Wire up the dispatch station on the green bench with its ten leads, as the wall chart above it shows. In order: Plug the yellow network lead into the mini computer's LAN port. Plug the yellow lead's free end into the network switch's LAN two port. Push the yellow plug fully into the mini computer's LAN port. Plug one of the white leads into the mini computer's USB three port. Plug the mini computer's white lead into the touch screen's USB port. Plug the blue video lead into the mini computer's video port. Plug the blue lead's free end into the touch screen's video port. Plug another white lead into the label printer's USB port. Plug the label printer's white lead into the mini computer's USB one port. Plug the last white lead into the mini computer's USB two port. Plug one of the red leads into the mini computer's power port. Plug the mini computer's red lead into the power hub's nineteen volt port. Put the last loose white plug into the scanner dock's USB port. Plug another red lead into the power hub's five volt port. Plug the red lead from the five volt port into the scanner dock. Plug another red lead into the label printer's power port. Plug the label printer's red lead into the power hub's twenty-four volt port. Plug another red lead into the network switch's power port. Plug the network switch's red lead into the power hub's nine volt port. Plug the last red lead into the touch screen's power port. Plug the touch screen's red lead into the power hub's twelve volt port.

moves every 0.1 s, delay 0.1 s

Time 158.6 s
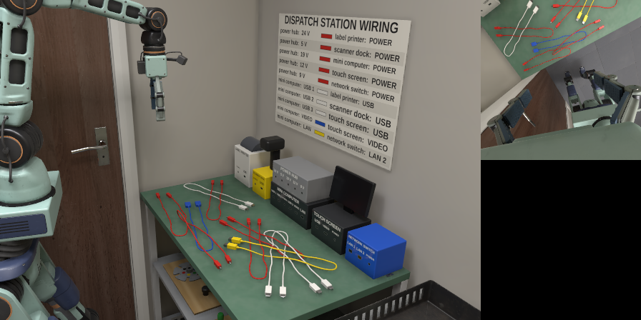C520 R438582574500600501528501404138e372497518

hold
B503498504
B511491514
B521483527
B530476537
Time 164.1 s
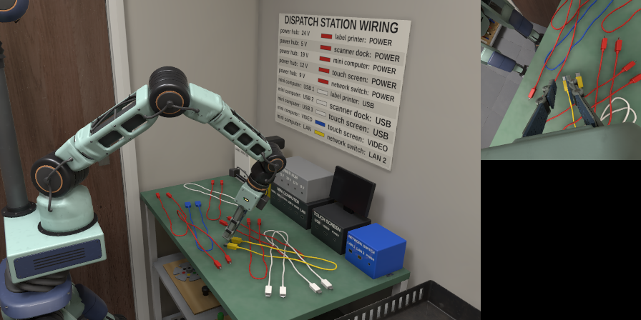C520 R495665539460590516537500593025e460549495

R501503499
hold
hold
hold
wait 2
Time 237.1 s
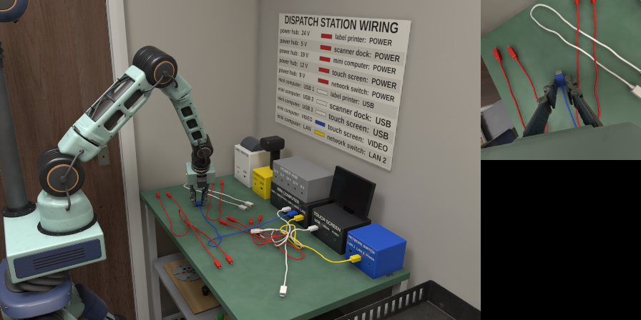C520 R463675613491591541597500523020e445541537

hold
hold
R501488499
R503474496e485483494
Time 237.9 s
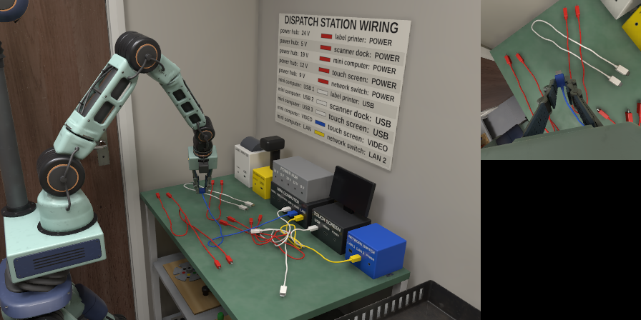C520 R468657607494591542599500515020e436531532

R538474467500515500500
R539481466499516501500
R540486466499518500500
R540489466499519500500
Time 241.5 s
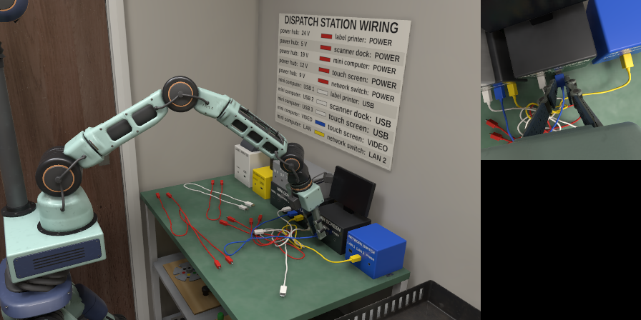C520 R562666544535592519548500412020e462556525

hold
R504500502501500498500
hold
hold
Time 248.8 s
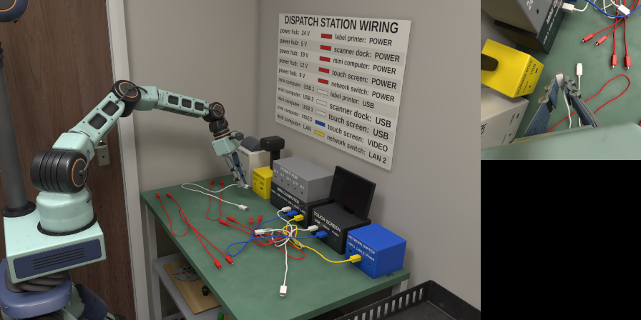C520 R502660627540591484463500407016e408573587

R485493527500468501500
R486496527500468500500
R485499528500468501500
R485502530500469501500
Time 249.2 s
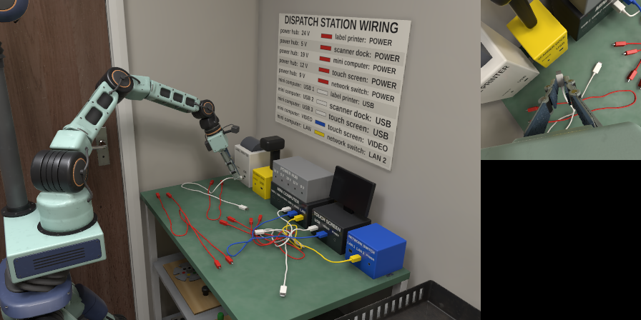C520 R495657639542591504511500401016e403563584

R488506533501472501500e510495495
R497514533501480500500
R507520530500488500500
R512520520500494500500
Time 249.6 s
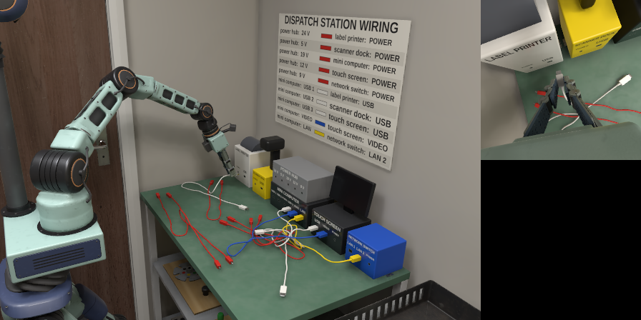C520 R492661653538591519545499411016e408562582

R511514511
R507505504
R502502501
hold
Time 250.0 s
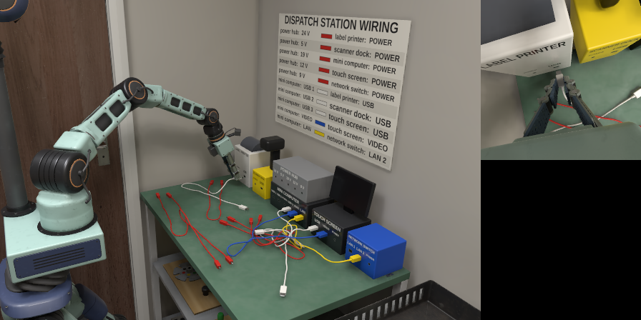C520 R496666658537591520548500412016e414570584

hold
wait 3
R502500502
R504500504
R506500504
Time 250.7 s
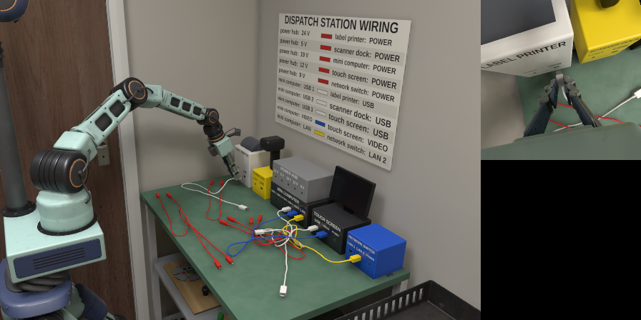C520 R496666658537591520548500412016e414570584

R506500503
R507500503
R508500505
hold
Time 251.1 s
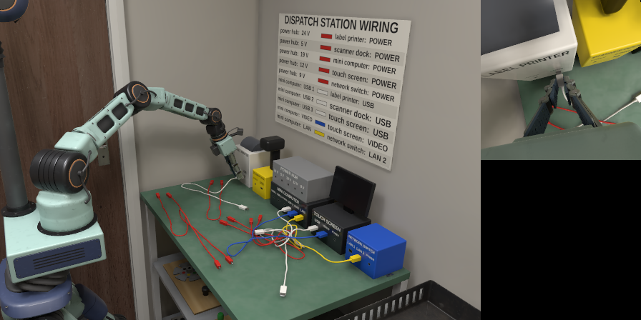C520 R498666659537591520548500412016e416573584

R505500502
hold
hold
R506500503
R507500504
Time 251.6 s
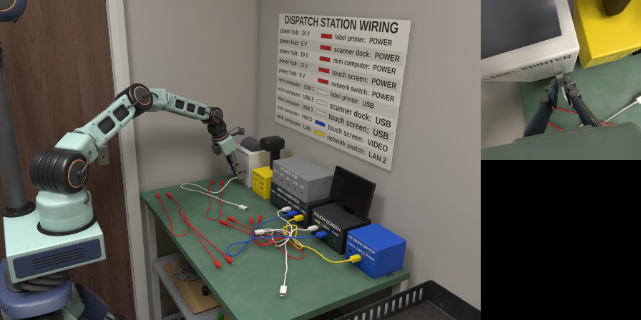C520 R499666660536591520548500412016e418575584

R508500504
R507500503
hold
hold
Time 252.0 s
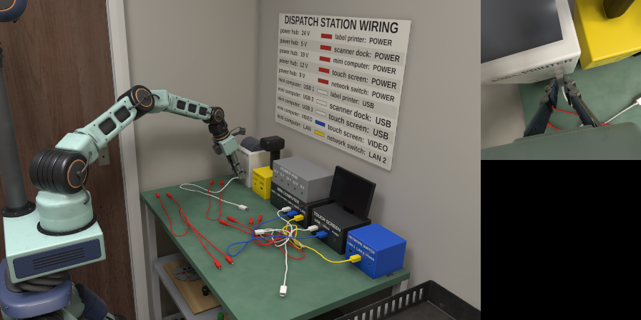C520 R500666660536591519548500412016e419576584

R502500501
R498500499
R498500499
hold
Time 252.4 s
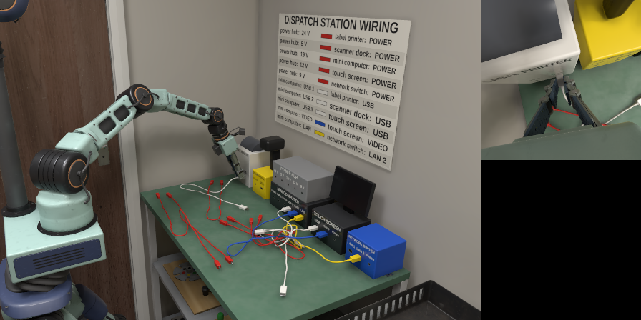C520 R500666660537591520548500412016e418575584

hold
hold
R500500500500500501515
R500500500500500501506
hold
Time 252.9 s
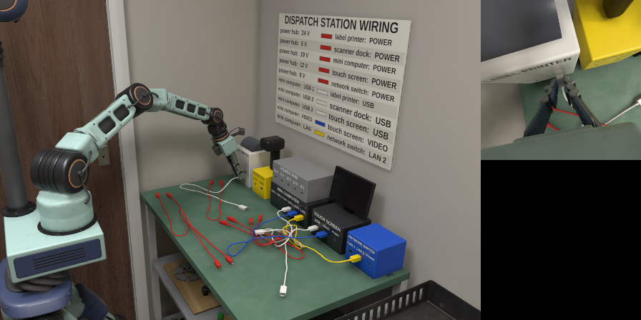C520 R500666660537591520548500412016e418575584

hold
hold
hold
R495490496
R489479491500502500504
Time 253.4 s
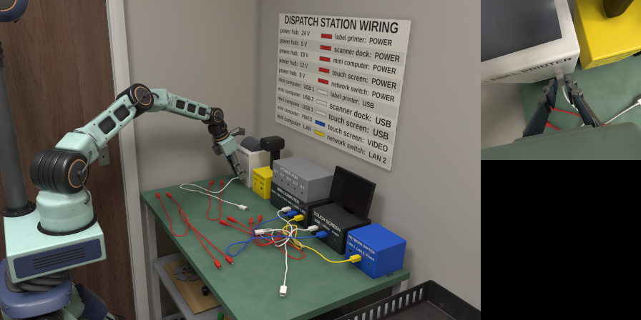C520 R499666660536591520548500412022e418575584

R486471481500510499500
R488472472500519500500
R495479467500526500500
R502487465499531500500
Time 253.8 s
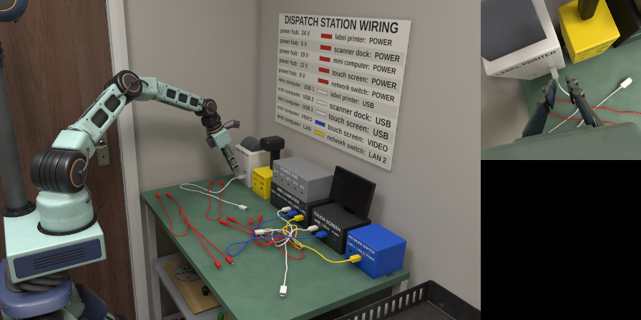C520 R494655653539591516535501406026e409563583

R505495466499533500500
R507498467499533500500
R508500466499533500500
R508502466499532500500e505519507
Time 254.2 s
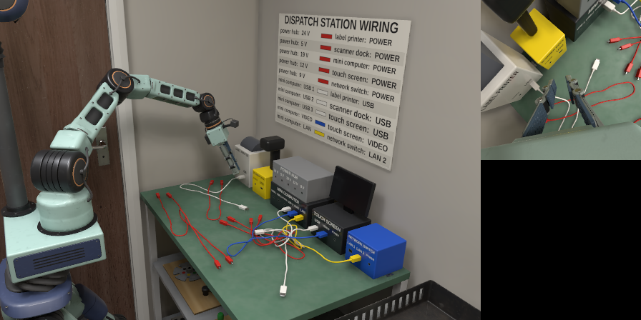C520 R496652638542591496488501401026e404564584

R508506464499531500500
R508510462499529500500
R509515461499521500500
R509519462500513500500
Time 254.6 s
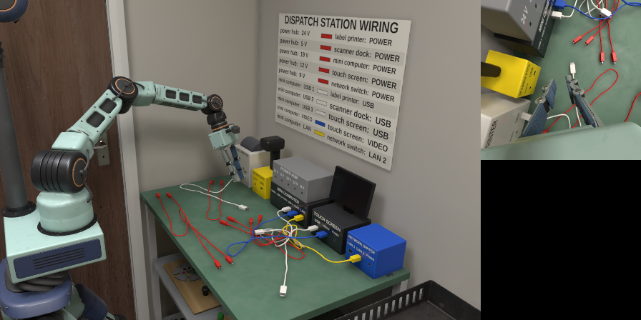C520 R500654622535591477445500417026e407571586

R505520475500506500500
R501517490
R500511497
hold
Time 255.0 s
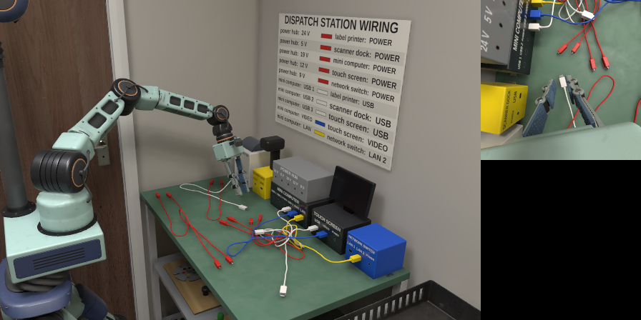C520 R502662611532591473435500424026e409572586

hold
hold
hold
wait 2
R499508501
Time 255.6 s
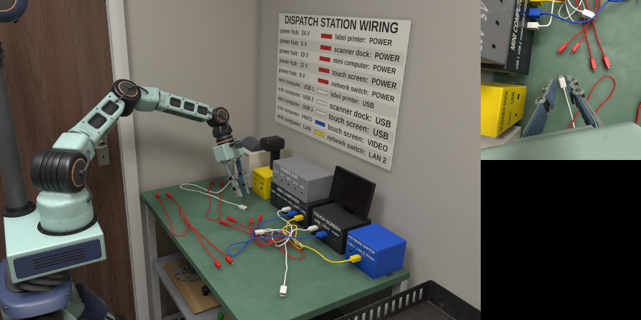C520 R502663611532591473435500424026e409573587

R499516502
R499522502500499500500
R499524501
R499521500
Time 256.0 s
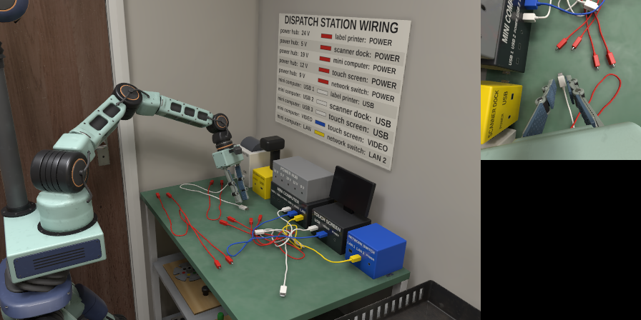C520 R502670611532591473436500423026e409576587

R500514501
R500507501
R500502500
hold
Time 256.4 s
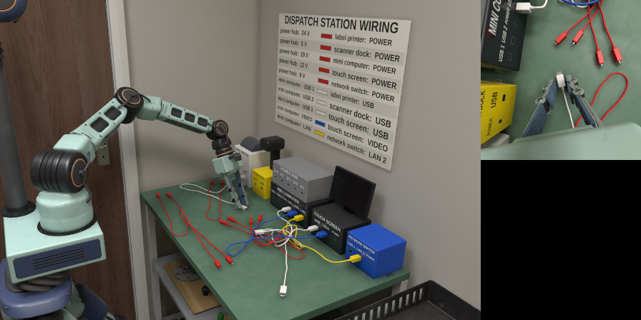C520 R502675612532591473436500423026e410579588

hold
R500501500500500500490
R500500500500500500490
R500500500500500500490
R500500500500500500482
hold
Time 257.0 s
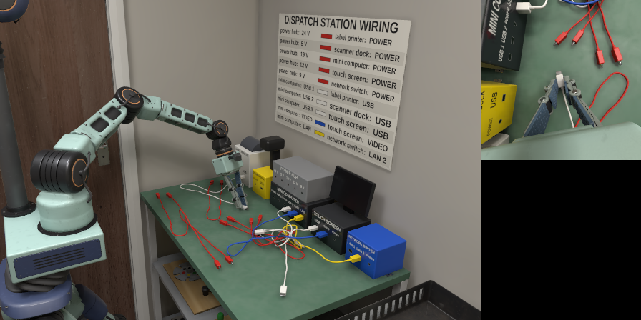C520 R502675612532591473436500423017e409579588

hold
hold
R499489501
R499478501500498500500
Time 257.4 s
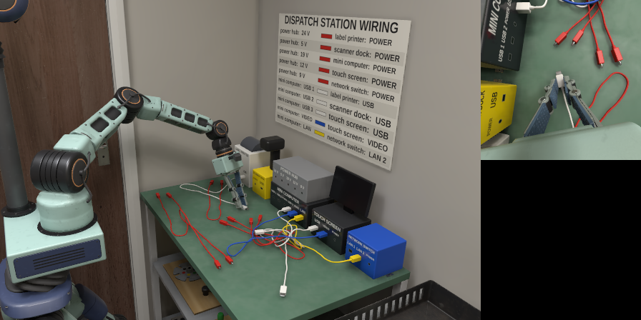C520 R502675612532591473436500423016e409579588

R501473499500486500500
R505476497499474500500
R508481495500467501500e493461485
R510487493500464501500e503459479
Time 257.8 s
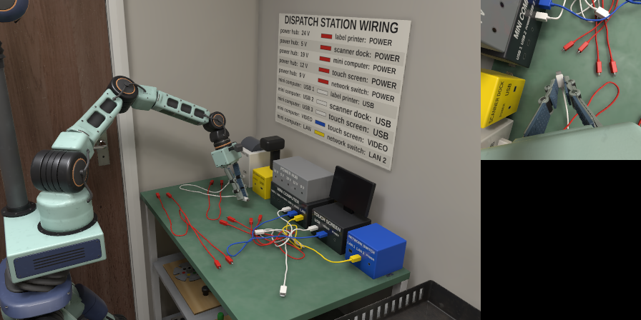C520 R503665611538591480453500412016e406568585

R513491492500463500500
R514494492500463500500
R516497493500463501500
R519499495500465501500
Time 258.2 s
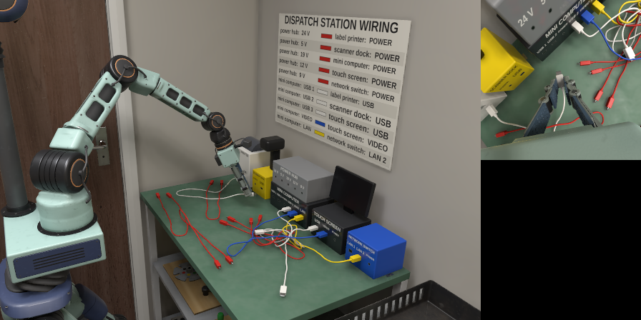C520 R508661608542591503506500400016e412550574

R524505499500472501500
R528511503500481501500
R523515505501491500500
R515513506
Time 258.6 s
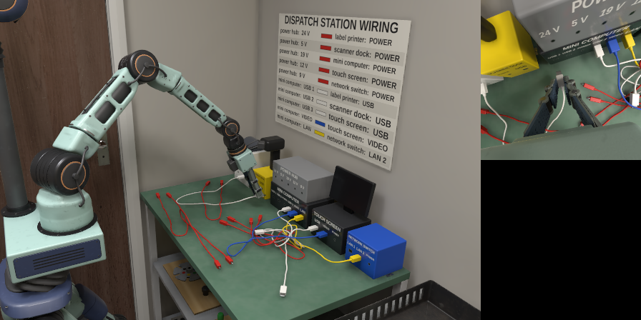C520 R518663607537591518546499411016e430546561

R507507504
R502502501500500500500
hold
hold
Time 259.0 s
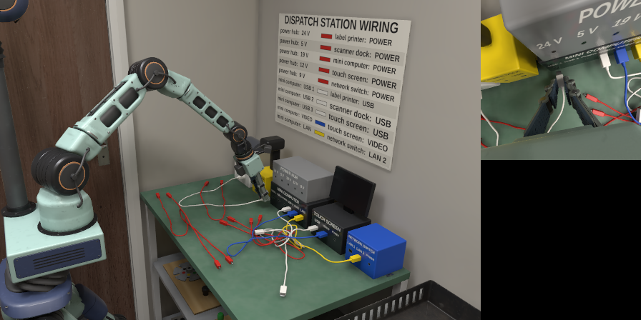C520 R523666609537591520548500412016e435550560

hold
hold
hold
R502500502
R504500504
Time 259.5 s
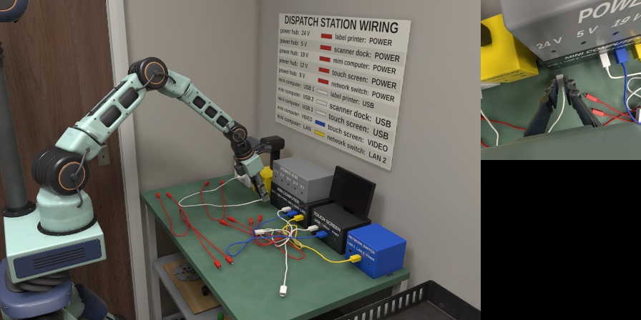C520 R522666609537591520548500412016e435550560

R506500504
R506499504
R507500504
R508500504
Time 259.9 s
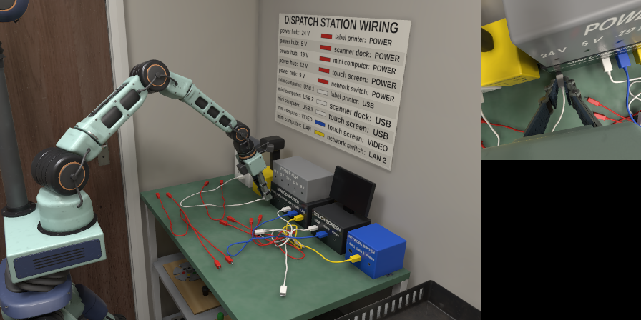C520 R525666611537591520548500412016e436552561

R506500503
hold
hold
R505500503
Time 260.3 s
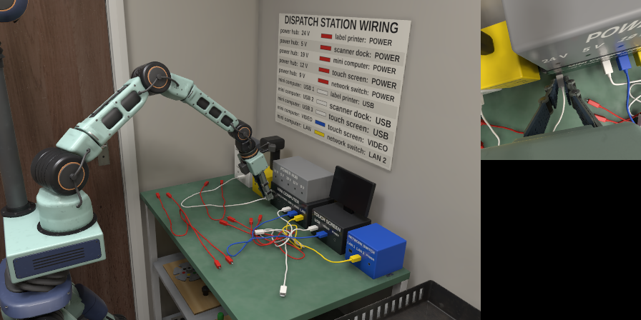C520 R526666611536591520548500412016e437553562

R507500504
R508500505
R507500504
hold
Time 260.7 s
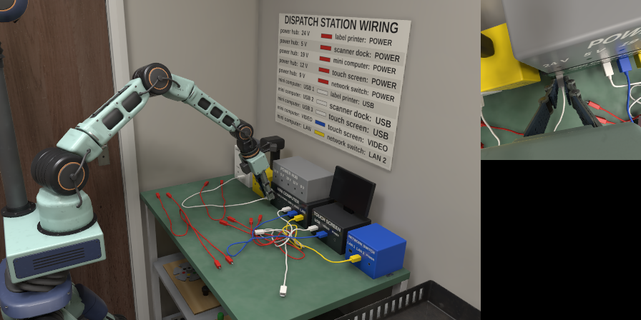C520 R527666612536591520548500412016e437554562

hold
R501500501
R498500500
R497500499
hold
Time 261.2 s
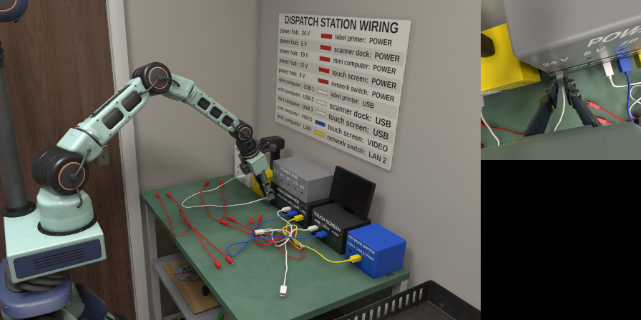C520 R527666612537591520548500412016e437554562

hold
hold
R499500500
R500500500500500501514
R500500500500500501506
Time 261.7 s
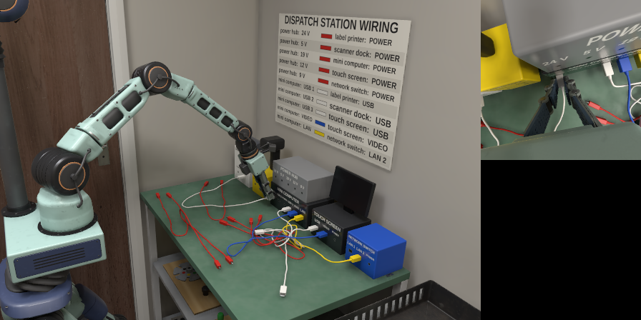C520 R527666612537591520548500412016e437554562

R500500500
hold
hold
hold
R494491496
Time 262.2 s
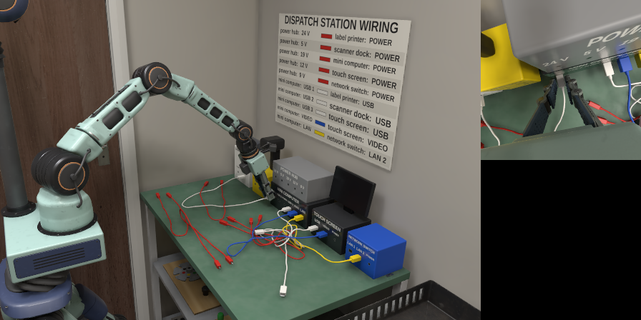C520 R527666612536591520548501412022e437554562

R489482492500498500504
R487476487499487499500
R488479482498476499500
R492483479498469499500
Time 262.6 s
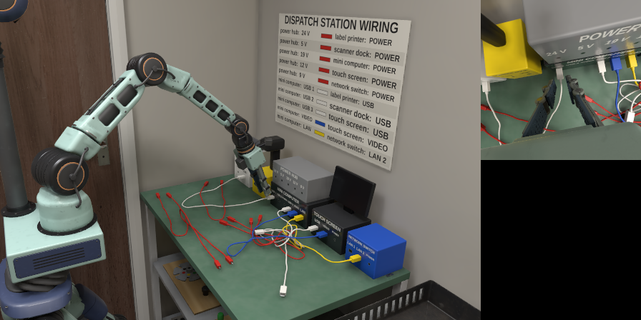C520 R522658608535591524559499419026e435546556

R494487479498465499500
R496490480499463498500
R498492481499463498500
R500495481499463498500e523506462
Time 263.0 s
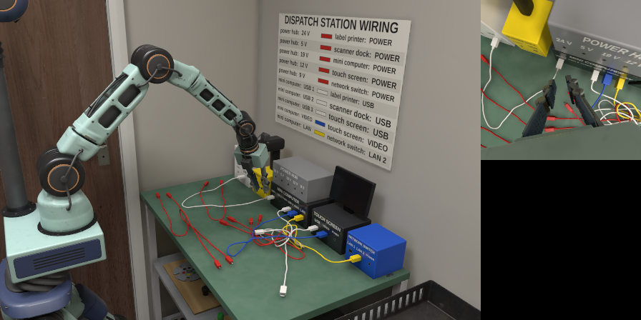C520 R520653599522591536591494459026e444539535

R501498482500462498500e523511467
R501499482500462498500
R501498482501463498500
R501499483501463498500
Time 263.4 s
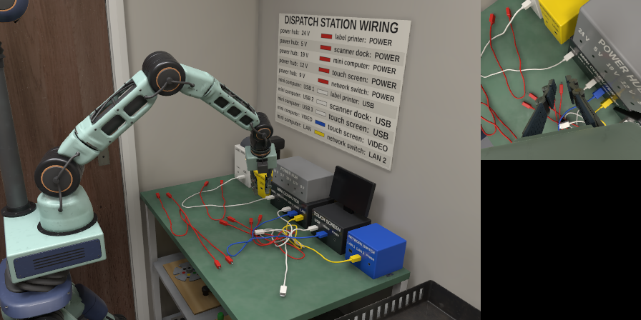C520 R520651591503590543598490514026e453542521

R502500482501463498500
R501500483502463498500
R501500484503464498500
R501501484503463498500
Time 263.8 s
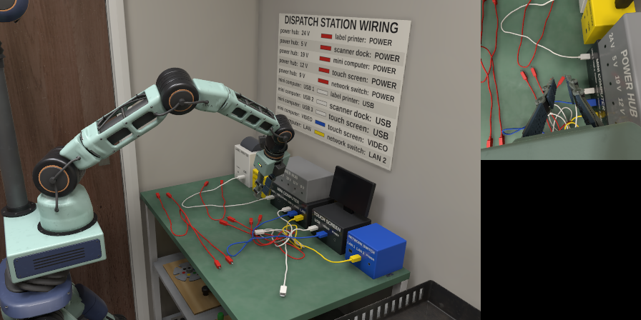C520 R520651583482590540575486565026e462552514

R501503483502463499500
R500503483502464499500
R500504482503464499500
R499505479503465500500
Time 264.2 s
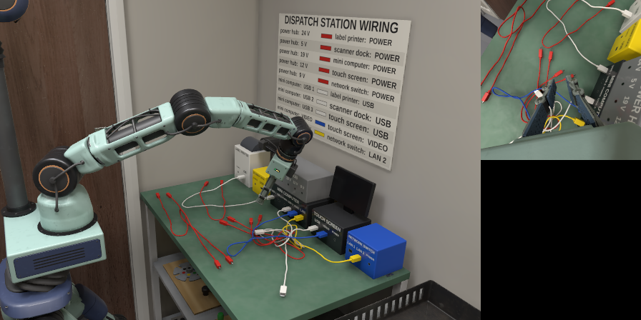C520 R521652575465589529529481594026e469566515

R499506477502467500500
R498509473502475500500
R497511469501484501500
R497512475500492501500
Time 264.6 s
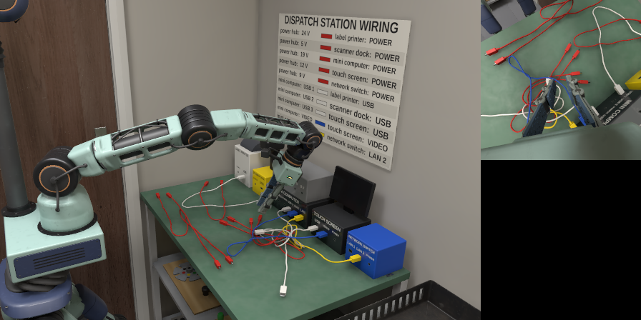C520 R520655564455588515487477597026e473577518

R498512485
R499508494
hold
hold
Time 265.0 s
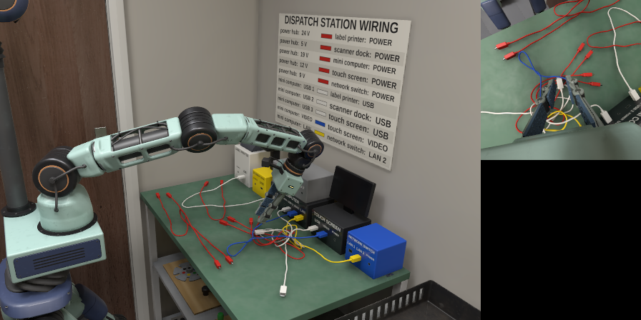C520 R520659558454588513483477596026e474577514

hold
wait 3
R505507502494501498497
R509515504488501497507
R508521506485500497500
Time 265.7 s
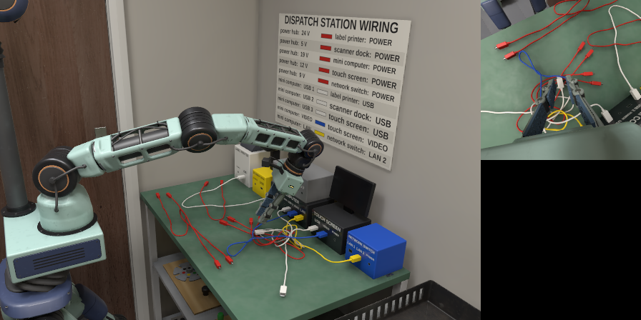C520 R521660558455589510484481597026e474578516

R505524505486500498500
R500521502491500498500
R497516500
R497507499
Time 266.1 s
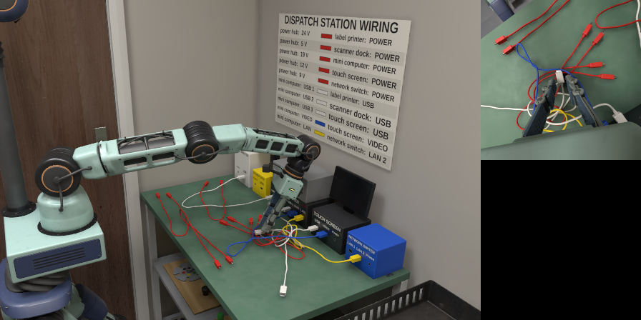C520 R523670560458590493484500599026e473590528

hold
hold
hold
R500501500500500500477
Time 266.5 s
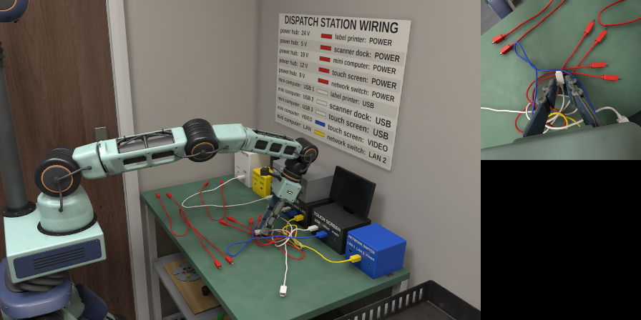C520 R522672560459591493484500599023e473589528

hold
R500500500
hold
hold
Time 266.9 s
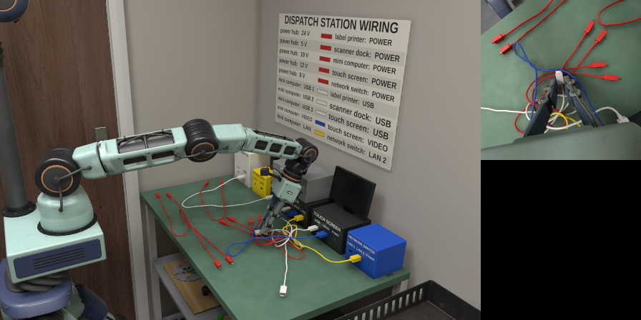C520 R522672560459591493484500599016e473589528

hold
hold
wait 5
R502498501501500494500
R502495501502500489500
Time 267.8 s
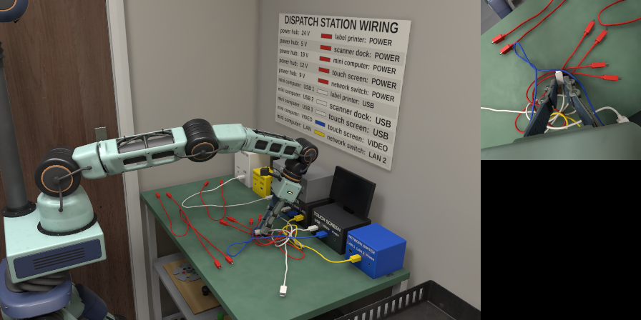C520 R522672560459591493484500599016e473589528

R502489500502500486500
R502486500502500487500
R501480501502501492500
R500475504501503498500
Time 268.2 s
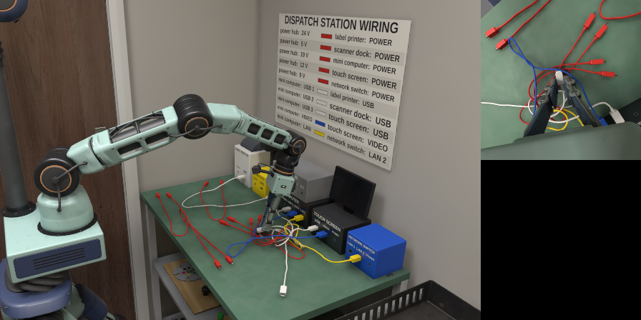C520 R523668560476597495484501599016e469568521

R500475510500515501500
R500479516500528503500
R499486517500536503500
R500492517501538503500
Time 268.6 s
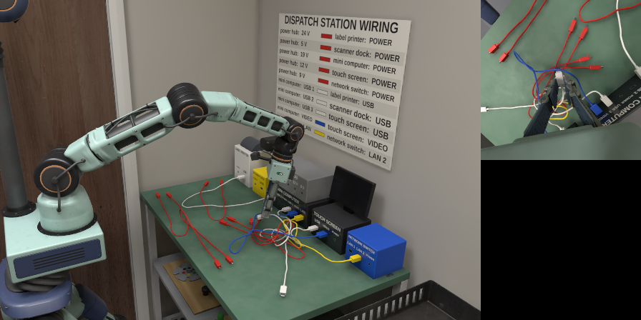C520 R523658564476597502507500600016e467563521

R499496516502539503500
R499498515502540503500
R499498514502540502500
R498498514502540501500
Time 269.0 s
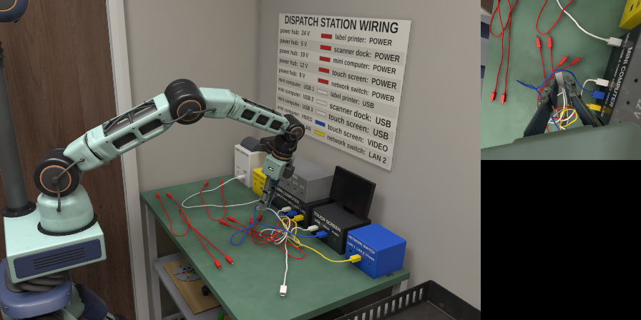C520 R522656571477596517561500579016e465559519

R497499513503539501500
R497499513503539501500
R497500514503540501500
R497501515503539500500
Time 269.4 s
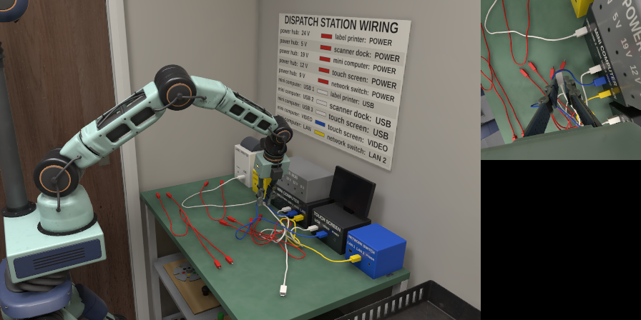C520 R521655577490594531595500531016e459549517

R497501516503539500500
R497501516503539499500e476480521
R497502517503539499500e474483529
R497503518502539498500
